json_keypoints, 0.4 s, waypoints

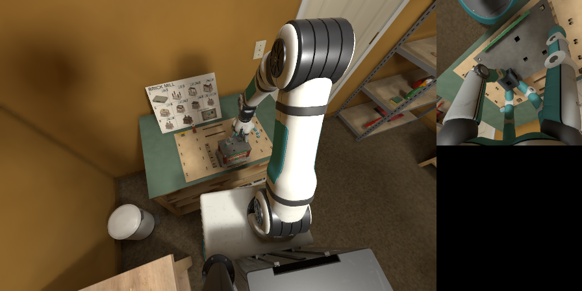R 484 -23 176, 0 0 -100, 99 17 0, 29, tips 0 -23 146, 96 -31 142, 14 18 146, -13 18 146, -89 -29 145. Base. Camera 9 176 920, 50 -8 -86, -16 -99 0
{"arm": {"points": [483.7, -22.9, 296.0, 459.3, -26.8, 176.0, 508.0, -18.4, 176.0], "thumb": [0.0, -22.9, 146.2], "index": [96.2, -31.0, 142.3], "middle": [13.7, 18.0, 146.1], "ring": [-13.3, 18.3, 146.1], "little": [-88.7, -28.6, 144.9]}, "base": [0.0, 0.0, 0.000]}

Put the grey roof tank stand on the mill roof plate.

{"arm": {"points": [487.2, -22.5, 293.8, 467.7, -25.9, 174.2, 501.8, -20.0, 173.4], "thumb": [0.0, -11.8, 140.9], "index": [95.9, -30.9, 142.5], "middle": [11.2, 9.4, 142.2], "ring": [-9.9, 9.6, 142.1], "little": [-88.8, -28.5, 144.9]}, "base": [0.0, 0.1, 0.000]}
